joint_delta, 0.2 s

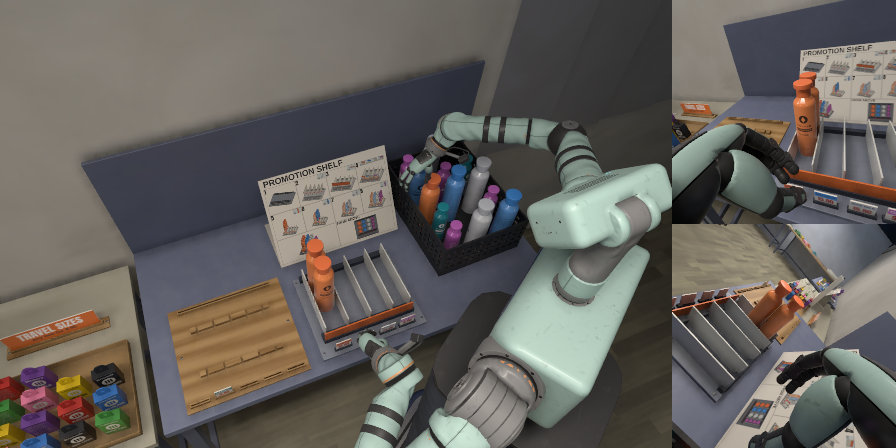R joints 38 74 -46 87 127 -63 -37, 467 -352 268, 1 1 -100, 50 87 1, 55, tips 12 5 105, 20 72 105, 5 72 105. L joints 15 57 -61 141 18 -71 128, 290 106 226, 8 -57 -82, -99 -16 1, 13, tips 13 -27 104, 20 -52 106, 6 -52 105. Torso joints 437. Base. Camera 48 576 1348, 38 -49 -79, -80 -60 -1

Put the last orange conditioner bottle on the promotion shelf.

R470519531435575439414501t500499500i500501500 L501500500499501500500499t500500500i500500500m500500500 B500500500
